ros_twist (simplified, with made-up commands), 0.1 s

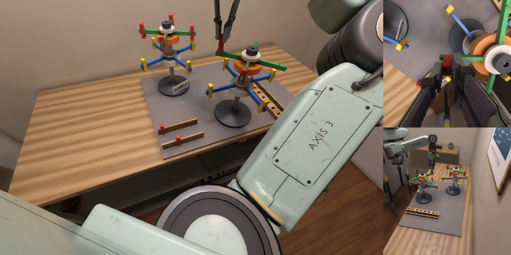R 727 100 329, 1 -3 -100, -9 -100 3, 12. Base. Camera 226 24 537, 56 19 -81, 33 -95 0

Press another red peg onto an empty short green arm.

twist: {linear: {x: -0.004, y: -0.005, z: -0.008}, angular: {x: 0.00, y: 0.00, z: 0.00}}
gripper: {position: 0.000}
cmd_vel: {linear: {x: 0.000, y: 0.000}, angular: {z: 0.00}}
